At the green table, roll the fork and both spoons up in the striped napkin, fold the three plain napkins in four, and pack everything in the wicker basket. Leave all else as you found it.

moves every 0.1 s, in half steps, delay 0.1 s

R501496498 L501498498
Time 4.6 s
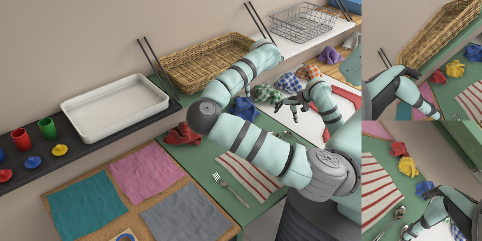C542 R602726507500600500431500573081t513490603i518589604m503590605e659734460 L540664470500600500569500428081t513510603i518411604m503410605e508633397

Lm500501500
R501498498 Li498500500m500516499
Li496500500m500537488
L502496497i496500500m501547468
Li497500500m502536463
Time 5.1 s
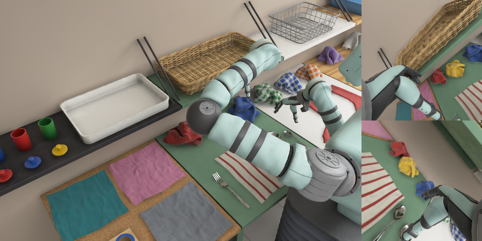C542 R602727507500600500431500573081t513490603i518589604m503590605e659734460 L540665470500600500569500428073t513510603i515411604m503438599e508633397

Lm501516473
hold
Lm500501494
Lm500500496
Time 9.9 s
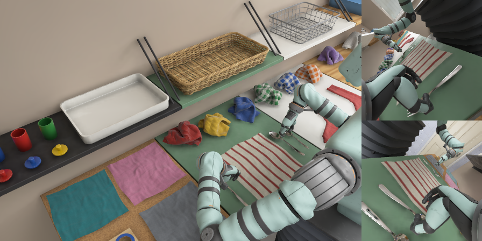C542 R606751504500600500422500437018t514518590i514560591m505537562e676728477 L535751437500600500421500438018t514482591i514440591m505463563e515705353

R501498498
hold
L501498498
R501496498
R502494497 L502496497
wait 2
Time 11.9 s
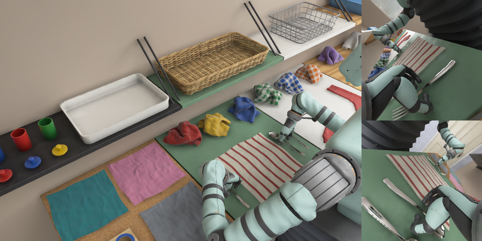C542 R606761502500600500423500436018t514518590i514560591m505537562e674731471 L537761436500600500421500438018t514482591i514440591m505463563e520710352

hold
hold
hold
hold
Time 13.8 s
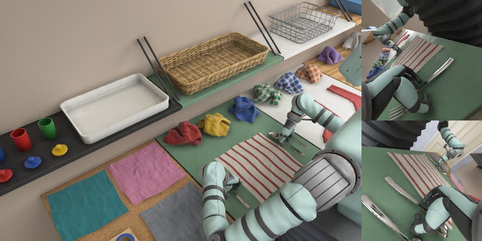C542 R606763502500600500423500436018t514518590i514560591m505537562e673731470 L537763436500600500421500438018t514482591i514440591m505463563e520711352

hold
R501498498 L501500498
R501500498 L501502498
hold
R501500498 L500500500
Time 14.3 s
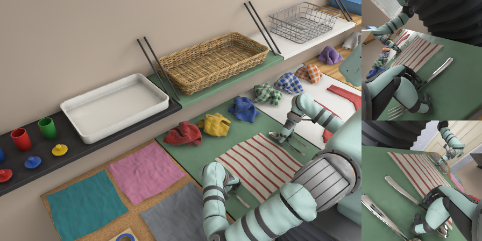C542 R606763502500600500423500436018t514518590i514560591m505537562e673731469 L537764436500600500421500438018t514482591i514440591m505463563e520711352

R501502498 L500502500
Li500499501
R502502501500498500500 L501502498
hold
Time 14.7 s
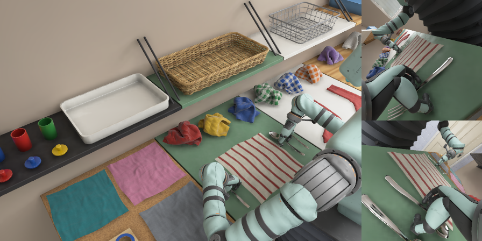C542 R606764502500600500423500436018t514518590i514560591m505537561e672731469 L537764436500600500421500438018t514482590i514440591m505463563e520711352

Rm500500502
hold
R501500498m500500503 Li499498501
L501500498t500501500
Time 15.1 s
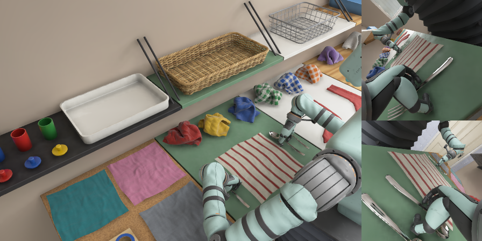C542 R606764502500600500423500436018t514518590i514560591m505537561e672731469 L537764436500600500421500438018t514482590i514440591m505463563e520711352

Li499498502
Rm500500503
hold
hold
R502502501t501505500i501495500m500500501 Lt501495500i501504501
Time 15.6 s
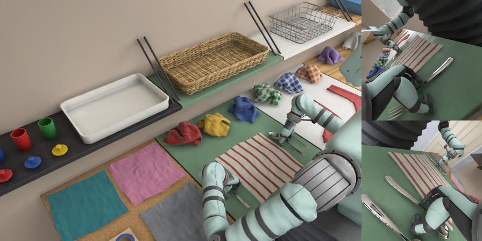C542 R606763502500600500423500436018t514518590i514560591m505536562e672731469 L537764436500600500421500438019t514483590i514440591m505463563e520711352

Li501505500
Ri500495500
Ri500495500 Lt500497500i500505500
R501500498t500502500i500496500 Li500504501
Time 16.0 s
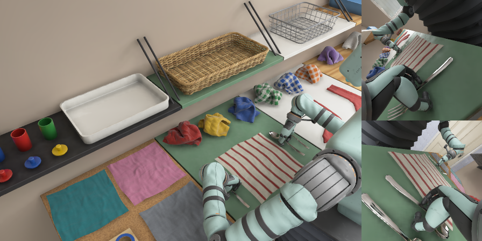C542 R606764502500600500423500436011t514523591i515555591m505536561e672731470 L537764436500600500421500438012t514478590i515444591m505463563e520711352

Rt500502500i501495500 Lt500498500i500504501
Rt500503500i500495500 Lt500498500i500504501
Rt500503500i500495500 Lt500497500i500505500
Rt500503500i500495500 Lt500497500
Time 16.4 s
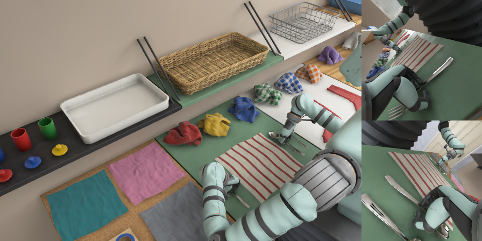C542 R606764502500600500423500436004t515526591i515549592m505536561e672731470 L537764436500600500421500438006t514475591i515449591m505463563e520711352

Rt500503500i501495500 Lt500497500i500505500
Rt500503500i501495500 Lt500497500
R502500501t500504500 Lt500497500i500504501
Rt500504500 Lt500497500i500504500
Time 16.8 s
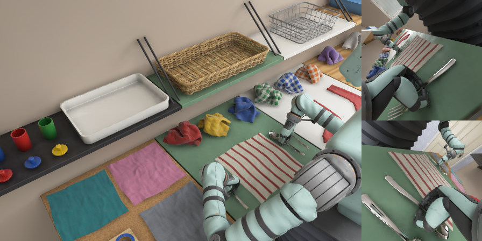C542 R606764502500600500423500436000t515529591i516544592m505536561e673731470 L537764436500600500421500438002t514472590i515453591m505463563e520711352

Rt500504500 Lt500496500i500504500
Rt500505500i500499500 Lt500499499i500501499m500500499
R501502498t500505500 Lt501497498i501502498m500500497
Rt500501499i500498499m500501501 Lt501496498i501504498
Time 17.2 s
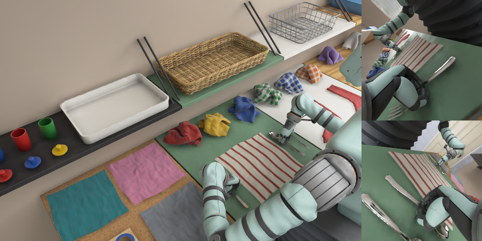C542 R606764502500600500423500436000t515533591i516543592m505536561e672731470 L537764436500600500421500438000t514470590i516455591m505463562e520711352

Rt501503497i501496497m500501499 Lm500500497
Rt501504497i501495497m500500497 Li500502500m500500497
L502500501i500502500
Rm500500497 Lm500500497
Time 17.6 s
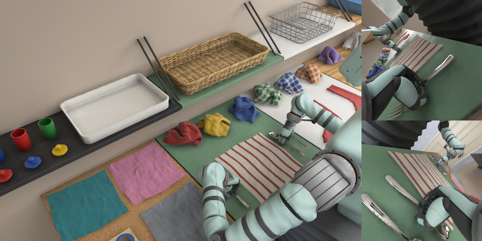C542 R606764502500600500423500436000t515534590i517542591m505537559e672731469 L537764436500600500421500438000t515468589i516458590m505463558e520712352

hold
Rm500500497 L501502498m500500498
R502502501 Lt500497499i500502500m500499498
Rm500500498 L501500498
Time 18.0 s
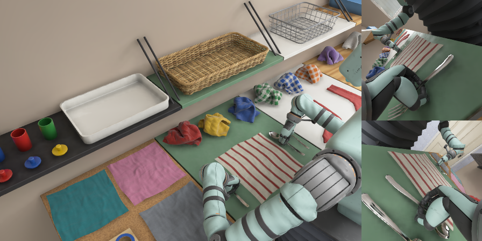C542 R606764502500600500423500436000t515534590i517542591m505537556e672731469 L537764436500600500421500438000t515468589i516458590m505463555e520712352

Rm500501499
Rm500501499
L500502500
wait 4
R501498498 L501498498
R501496498 L501496498
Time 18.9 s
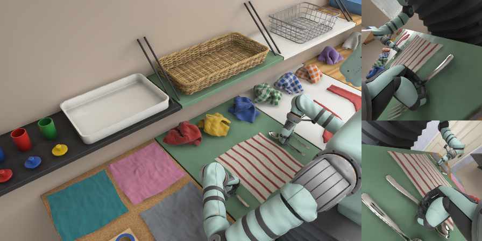C542 R606764502500600500423500436000t515534590i517542591m505537554e672731470 L537764436500600500421500438000t515467589i516459590m505462554e520712352

R503490499 L500490500
R503484499 L501484498
R501482498t501503498i500497498 L501480498
R499480497t500502499i499498499m500500501 L501480498t500497499
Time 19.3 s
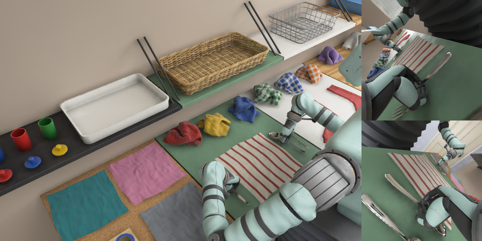C542 R606762502500600500423500436000t515534590i517542591m505537554e673731471 L537762436500600500421500438000t515467589i516458591m505462554e519710352

R501480498i500498499m500500502 L501480498
R503482499 L501480498
R501482498 L501482498i501503499
R501482498m500499501 L501482498
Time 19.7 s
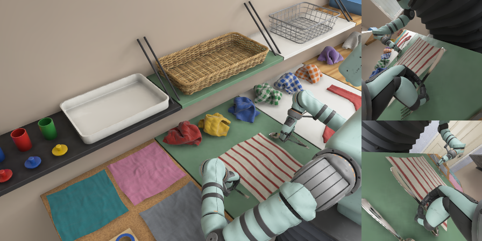C542 R606758502500600500423500436000t514533590i516542591m505537556e675730473 L537758436500600500421500438000t514467590i516458591m505462554e518709352

R501486498 L501486498t501496499
R500492500 L501490498
R500494500
hold
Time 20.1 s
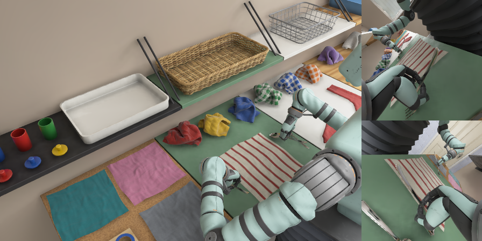C542 R606756502500600500423500436000t514533590i516542591m505536557e675729474 L537756436500600500421499438000t515467590i517459591m505462554e517708351

hold
Lt500497499i499502499
Lm500501501
R503500499 L502500501m500501502
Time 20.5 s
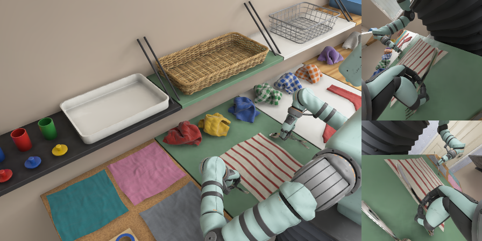C542 R606756502500600500423500436000t514533590i516542591m505536557e675729474 L537756436500600500421500438000t514467590i516458592m505462554e517708351

R503504499 L500502500
R501506498 L501506498m500500502
R501510498e489506488 L501510498
R501512498 L501512498
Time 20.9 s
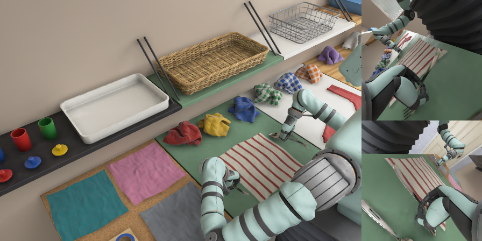C542 R606758502500600500423500436000t514533590i516542591m505536557e675729473 L537758436500600500421500438000t514467591i516458592m505463556e518708352

R501512498 L501514498
R501512498 L501514498
R501512498 L503512499
R501512498 L503512499
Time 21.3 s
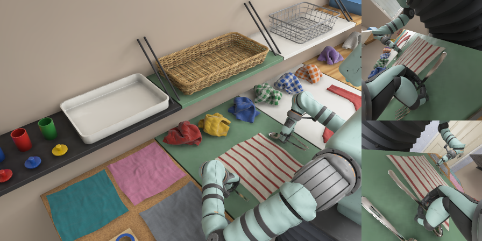C542 R606761502500600500423500436000t514533590i516542591m505536557e673731471 L537761436500600500421500438000t514467591i516458592m505463557e519710352

Li501503498
Lt501496498m500500499
hold
R501498498t501500500i500501500m500500501 Lt501499499i500500499m501500500
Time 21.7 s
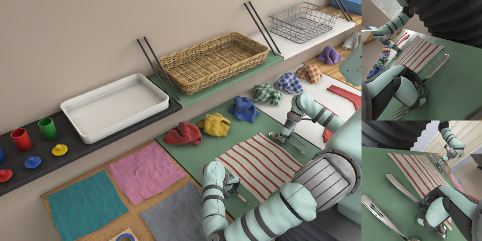C542 R606763502500600500423500436000t514533590i516542591m505536557e673731470 L537763436500600500421500438000t514467590i517458591m505463556e520711352

Rt500493502i499509501m500500503 Lt500506500i498491500m500500503
Rt500487501i498516500m500500505 Lt499513500i497483500m500500505
Rt499486500i498516500m500500505 Lt499513500i497483500m500500505
Lt499511501m500501503
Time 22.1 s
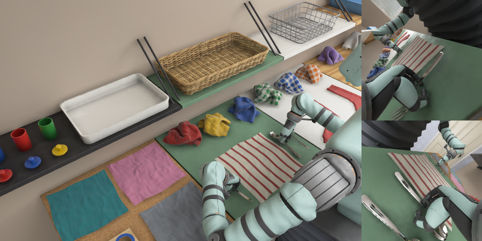C542 R606763502500600500423500436007t514525592i515553592m505536560e673731470 L537763436500600500421500438007t514474590i515447592m505463560e520711352

Lt500505500m500500502
Li500499500
hold
hold
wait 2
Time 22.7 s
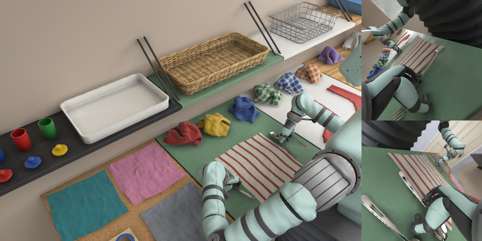C542 R606763502500600500423500436018t514518591i514561592m505536563e673731470 L537763436500600500421500438018t514482590i514439591m505463562e520711352

R500490500 L500490500
R499480502 L498482503
R499472504 L497472505
R498468506 L497466508
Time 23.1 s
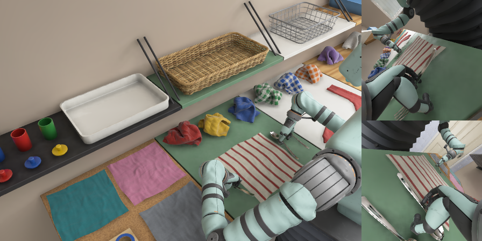C542 R605759502500600500423500436018t514518591i514561592m505536563e674730472 L537759437500600500421499438018t514482590i514439591m505463562e518709352

R497464505 L496464509
R497464505 L496464507
R498472506 L497470505
R499480504e495496511 L498478503
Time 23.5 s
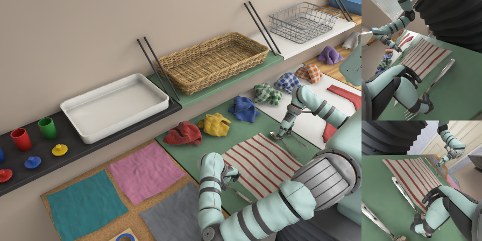C542 R604753504500600500423500436018t514518591i514561592m505536563e675728477 L536753438500600500421499438018t514482590i514439591m505463562e516706354

R500488500 L499486502
L500494500
R501496498
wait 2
Lt500502503i500497504m500500503
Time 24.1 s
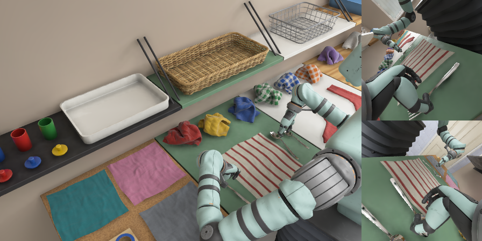C542 R604751504500600500423500436018t514518591i514561592m505536563e674727478 L535751439500600500421500438018t514482590i514439591m505463562e514705354

Lt500509510i500488511m499496518
Lt500520513i501478513m498478536
Lt500524510i503479508m498456538
Lt500519504i504485502m499456524
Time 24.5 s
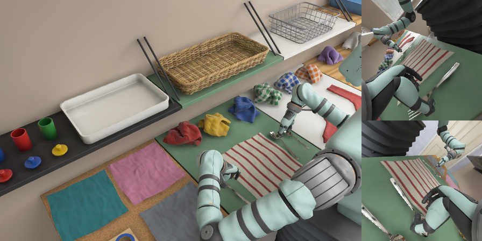C542 R604751504500600500423500436018t514518591i514561592m505536563e674727478 L535751439500600500421500438056t514499604i515418605m503445598e515705354

Lt499510500i503493499m500467507
Lt499505499m500483500
hold
hold
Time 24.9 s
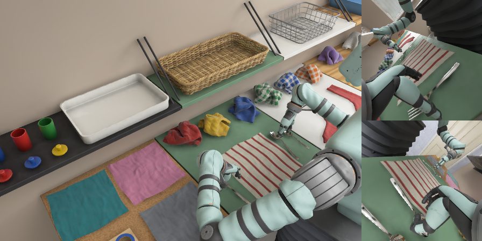C542 R604751504500600500423500436018t514518591i514561592m505536563e674727478 L535751439500600500421500438081t513510603i517412604m503411606e515705354

Rt500498503i499503504m500500503
Rt501491510i500512511m499504518
Rt502480513i502522512m498523536
Rt501476509i503521507m498544537
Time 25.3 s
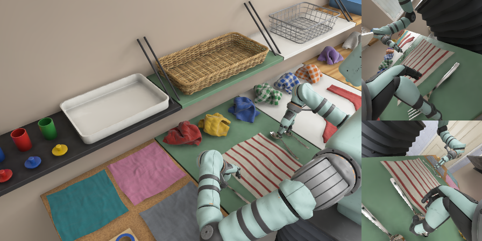C542 R604751504500600500423500436035t515509601i514574603m504540582e674727478 L535751439500600500421500438081t513511603i517412604m503410605e515705354

Rt499481503i504515501m499544523
Rt498490500m500533508
Rt498495499m500517500
hold
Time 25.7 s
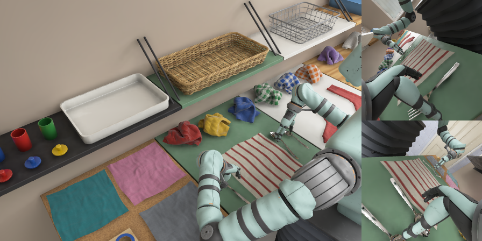C542 R604751504500600500423500436081t514491604i518588604m503585606e674727478 L535751439500600500421500438081t513511603i517412604m503410605e515705354

Rt499505501i500497501m500500499 Lt500494502i500502501m500502500
Rt500511501i500488501m500492500 Lt500488502i500508501m500507500
R501498498500502500500t500512501i500484501m500487500 L501498498t500485501i500512501m500512500
R499500497500504500500t500512500i500486500m500487500 L503500499500498500500t500488500i500511500m500511500
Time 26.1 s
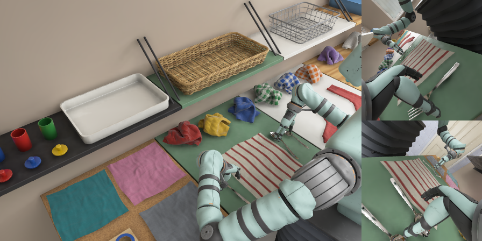C542 R604751504500600500423500436068t513499605i518578605m503582605e674728478 L535751439500600500421500438069t513500605i517420606m503417605e515705354

R499500497500506500500t500511500i500487500m500488500 L503502499t499492499i500510499m500512499
R499502497500510500500t500512500i500487500m500488500 L503504499500498500500t499490500i500510500m500512500
R499504497500510500500t500513500i500489500m500488500 L503504499t500487500i500512500m500512500
R501502496500510500500t500511500i500495500m500488500 L503502499500496500500t500488500i500512500m500512500
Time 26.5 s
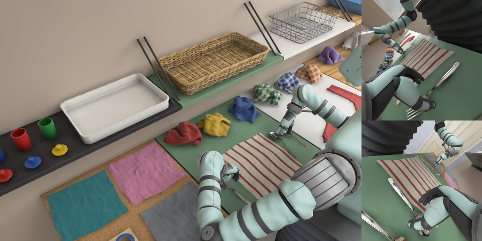C542 R604752504500600499419500441039t513513605i518562605m503566605e674729476 L536753439500600499422500437043t512488605i517433606m503432605e515706354

R501502496500510500500t500503500i500497500m500495500 L503502499t500499500i500501500m500501500
R499502497502510501500t500503500m500496500 L503504499502496501500t501493498i500504499m500503499
R498502496502510501500t500503499i500498500m500499500 L501504498t500498500i500503500m500504500
R499504497500512500500t500501500i500500501 L501504498500498500500t500496500m500502500
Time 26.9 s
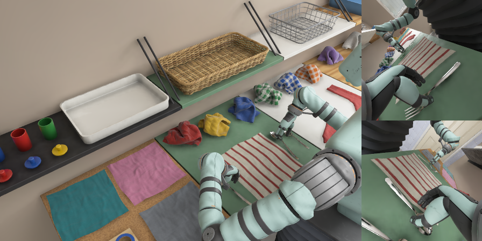C542 R603753503500600500415500448028t513519605i518559605m503560605e674730472 L536754439500600500424500435029t513480604i517440605m503438605e516707354

R499504497500512500500t500504499i500498500m500499500 L503504499500496500500t500502500i501500500
R501502496500510500500t501510498i500493499m500496499 L504504498t500499500i500501500m501500500
R501502496500510500500t500501500i500499500m500499500e492506483 L504502498500498500500t500492499i500506499m500504500
R498502496500510500500t500497500i500502500 L503502499500498500500t500499500i500501500m500503500
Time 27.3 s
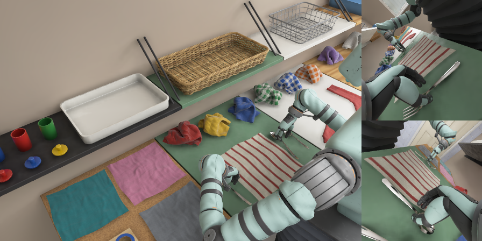C542 R603755503500600500411500454019t513525603i518555605m503557605e674731470 L536755439500600500425500433028t513480604i518441605m504438605e517707353

R499502497500508500500t499495501 L501502498500496500500
R499500497500506500500 L501502498
hold
R501498498
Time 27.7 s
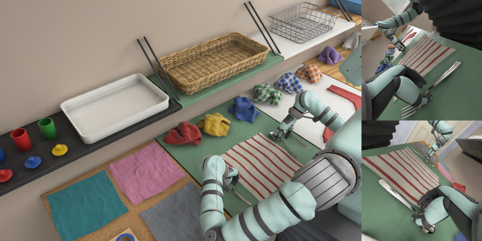C542 R603755502500600500409500459026t513520604i518559605m503558605e673732467 L536756439500600500427500432025t513479604i518442605m503441605e517708353

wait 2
R501504498 L502504501
R501512498 L502512501
R501512498 L501514498
R501510498 L501512498
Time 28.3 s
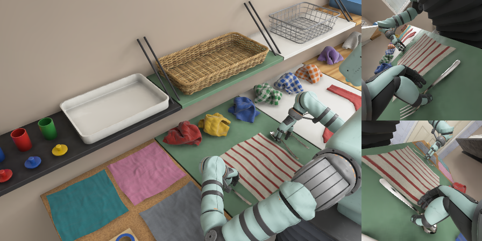C542 R603758502500600499409500459026t513520604i518559605m503558605e673732466 L536758439500600500427500432025t513479604i518442605m503441605e518709353

R503506499 L500506500
hold
hold
hold
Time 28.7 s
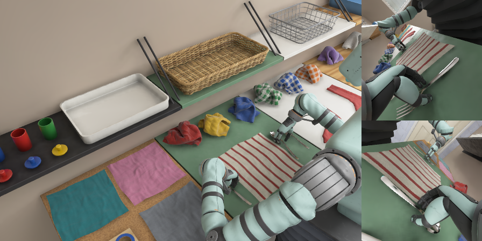C542 R603759502500600500409500459026t513520604i518559605m503558605e673732465 L536760439500600500427500432025t513479604i518442605m503441605e518710353

Rt500505500i500496500m500495500 Lt500496500i500504500m500505500
hold
Rt500505500i500496500m500495500 Li500505500m500505500
Rt500504500i500496500m500495500 Lt500497500i500505500m500505500
Rt500504500i500496500m500495500 Lt500497500i500505500m500505500
